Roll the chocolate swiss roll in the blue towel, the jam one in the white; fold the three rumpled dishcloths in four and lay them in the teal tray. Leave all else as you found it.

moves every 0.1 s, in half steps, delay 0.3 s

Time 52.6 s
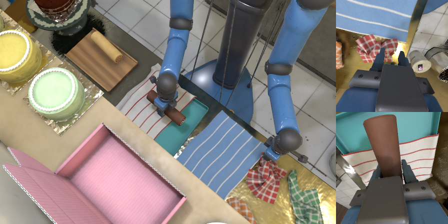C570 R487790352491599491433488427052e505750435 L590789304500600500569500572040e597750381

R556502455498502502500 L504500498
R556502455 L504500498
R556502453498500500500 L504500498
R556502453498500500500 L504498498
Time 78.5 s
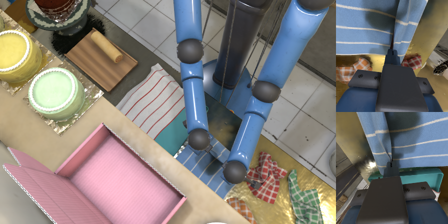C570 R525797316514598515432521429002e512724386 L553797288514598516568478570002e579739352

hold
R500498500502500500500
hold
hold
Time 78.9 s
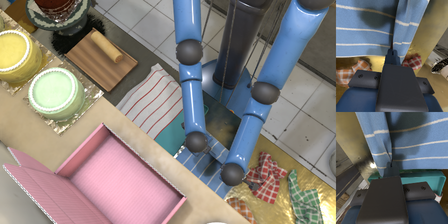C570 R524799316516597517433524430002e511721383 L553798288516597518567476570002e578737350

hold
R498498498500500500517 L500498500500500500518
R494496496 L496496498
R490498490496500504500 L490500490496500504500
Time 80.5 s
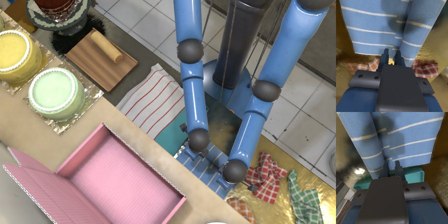C570 R517798308498600499431498428019e512724387 L546798280499600499569502572020e580739353

hold
R500500498500500500500 L500502500500500500500
hold
R500500500
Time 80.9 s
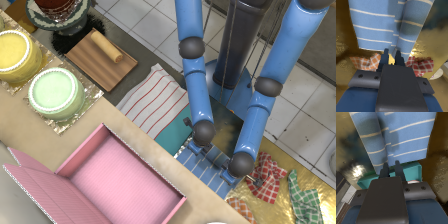C570 R519791310495600495431493428019e513729392 L548790283495600496569507572020e583742357

R500500504500500500520 L500498502500498500540
R498498510 L504498508500492500540
R492494516 L506500516502484500540
R488494522502500498500 L508500524502474498540
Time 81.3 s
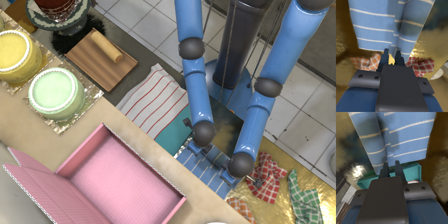C570 R518791310495600495431493428019e513729392 L548791282495600496569507572020e583742358

R486494528 L508498530502468498540
R484494532502500498500 L510500532504466498540
R482492530 L510500532504466498540
R482492530 L508500532504466500535
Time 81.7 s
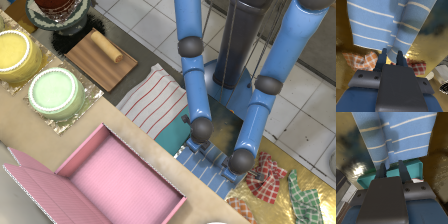C570 R517790314496600496431494428039e513732395 L549791286496600496557506582037e584743360

R484494530502500498500 L506498530504466500500
R484496528504500498500 L506500530504466498500
R482496528 L506500528504466498500
R482496528 L504500528502466498500
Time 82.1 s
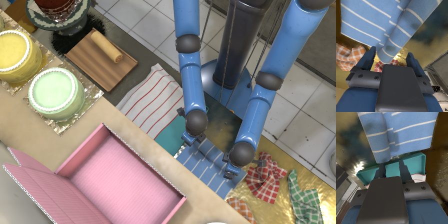C570 R513788320497600496431495428039e511736401 L551791293498600498534503594094e586745365

R482498530502500498500 L502500528502466500500
R482498530 L500500528502466500500
R482498530502500498500 L500502528502466500500
R482498528 L498504528500466500500
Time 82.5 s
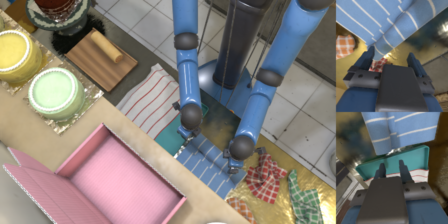C570 R509788327498600498431497428039e509739406 L552791299499600499508501600094e587747370

R482498526502500500500 L498508530500466500500
R480498528 L498508528500466500500
R480500528502500498500 L498510528500464500500
R480500528 L496512526500464500500
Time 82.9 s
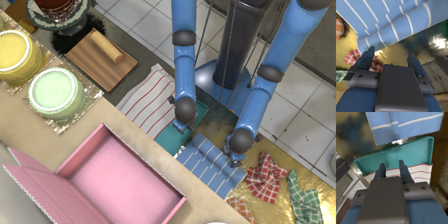C570 R505787333499600499431499428039e507742412 L552791306499600500482500598094e589748374

R480500526 L496514524500466500500
R480502526 L494514518500466500500
R480502526 L494518512500466500500
R478502526 L496528508500472500500
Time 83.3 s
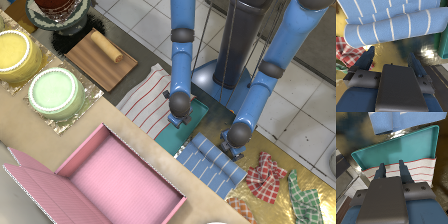C570 R501787339500600500431500428039e506744417 L551794312500600500456500590094e591750380

R478504526 L496538504502478500500
R482502524 L494548502500482502500
R484502522 L494554500500486502500
R486502516 L496548500500490500500
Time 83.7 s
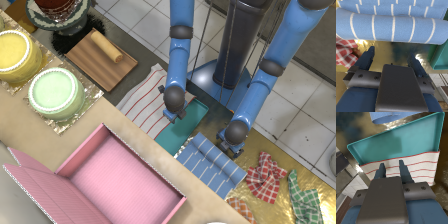C570 R496788345500600500431500428039e505746422 L550799314500600500436500577094e592750382

R490502512 L498534498500492500500
R494500506 L498516498
L500504500
hold
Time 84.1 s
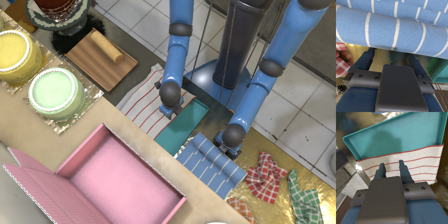C570 R493788349500600500431500428039e504747426 L549810314500600500429500570094e592750382

hold
L494498494
L488498486
L484488482
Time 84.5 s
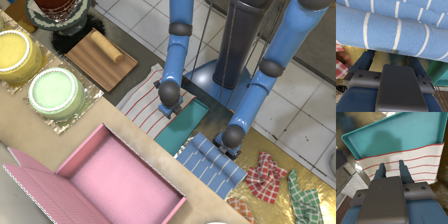C570 R492788350500600500431500428039e504748427 L549812314499600500428500569094e592750382

L482478482
L480472480
L482474480
L484476484
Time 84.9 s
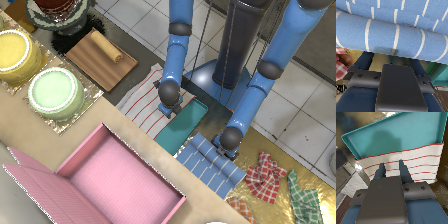C570 R492788350500600500431500428039e504748427 L547810311499600500428500569094e590749379

L486480486
L486482486
L486484484
L484486484
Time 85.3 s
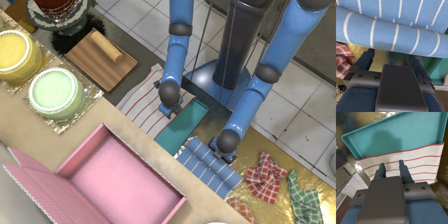C570 R492788350500600500431500428039e504748427 L543804307499600500428500569094e587748375

L484486482
L482488482
L480488480
L480490480
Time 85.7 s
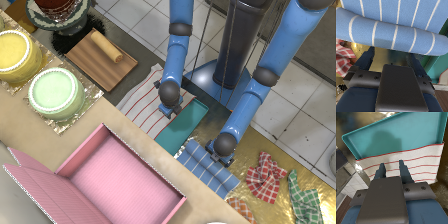C570 R492788350500600500431500428039e504748427 L539801304499600500428500569094e584747371

L482492480
L488496486
hold
hold
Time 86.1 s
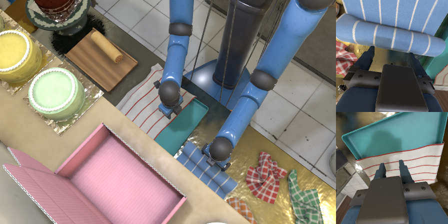C570 R492788350500600500431500428039e504748427 L535799299499600500428500569094e580745366

hold
L510498510496500504500
L518494520492500508500
L520500520
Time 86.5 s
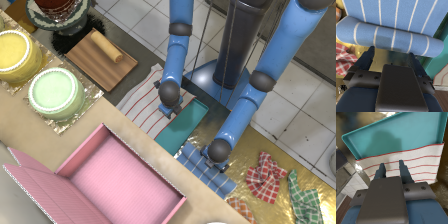C570 R492788350500600500431500428039e504748427 L534798298499600500428500569094e579744364

L516510516
L510530512
L504546506
L502550500
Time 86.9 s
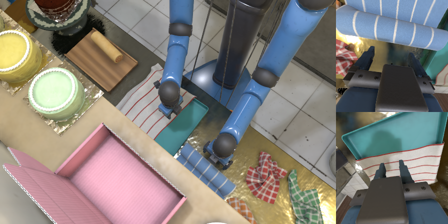C570 R492788350500600500431500428039e504748426 L537798301496600496428499569094e583746370

L500542498498500500500
L498528498
L496518498
L492510494
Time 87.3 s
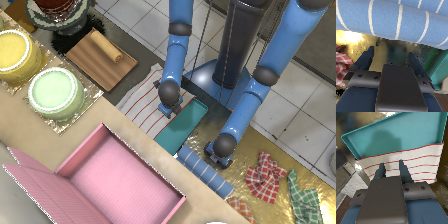C570 R492788350500600500431500428039e504748427 L538808302496600496428499569094e584747372

L492504492
L488488486
L482476480
L480472480
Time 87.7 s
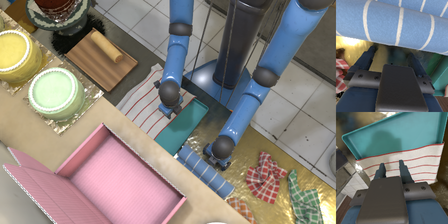C570 R492788350500600500431500428039e504748427 L537812302496600496428500569094e584747371

L482472480
L484474482
L486478486
L486482486
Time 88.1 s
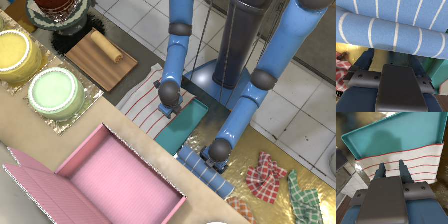C570 R492788350500600500431500428039e504748427 L533807297496600496428500569094e581745367

L486484484
L484484482
L482486482
R500500500 L482488480
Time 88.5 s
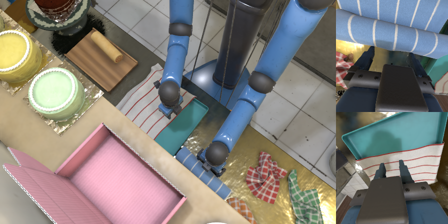C570 R492788350500600500431500428039e504748427 L530802294496600496428500569094e578743363

L480488480
L480490478
L480492480
L488494488
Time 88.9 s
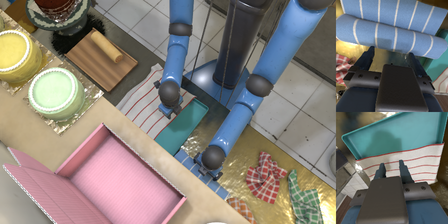C570 R492788350500600500431500428039e504748427 L526799290496600496428500569094e575741359

hold
hold
L508496508494500506500
L516494518488500512500
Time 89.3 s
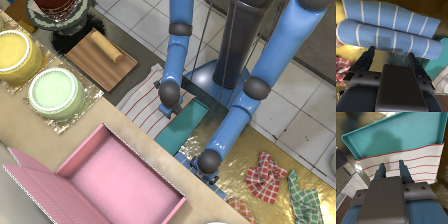C570 R492788350500600500431500428039e504748427 L523798286496600496428500569094e571737354

L522500524490500510500
L522510522
L514532514
L506552506
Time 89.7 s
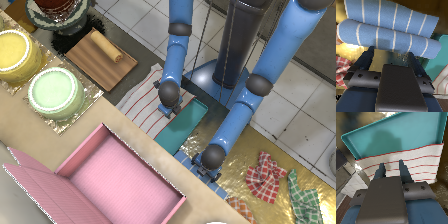C570 R492788349500600500431500428039e504748427 L525797289490599490428500569094e575741359

L502558502
L498544498
L496530496
L496518496
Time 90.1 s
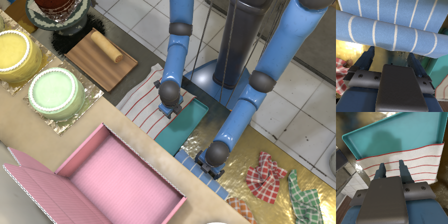C570 R492788350500600500431500428039e504748427 L528805292490599490428500569094e579744364

L494508494
L492502492
L486490486
L482478480
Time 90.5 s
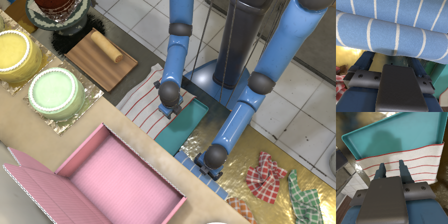C570 R492788350500600500431500428039e504748426 L527811291490599490428500569094e578743362

L480472478
L480470480
L484474484
L486478484
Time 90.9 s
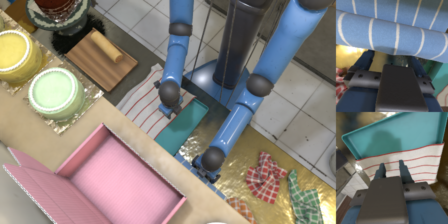C570 R492788350500600500431500428039e504748427 L524809287490599490428500569094e575741359

L486482484
L484482484
L482484482
L482486480
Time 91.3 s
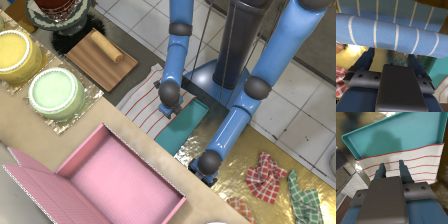C570 R492788350500600500431500428039e504748427 L520803283490599490428500569094e572738355

L482488480
L480488480
L478488478
L480490478
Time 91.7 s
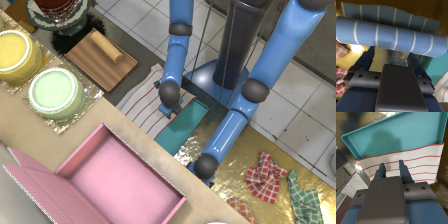C570 R492788350500600500431500428039e504748427 L516800279490599490428500569094e569735351

L492482490
L504472504
L510464510
L510460512
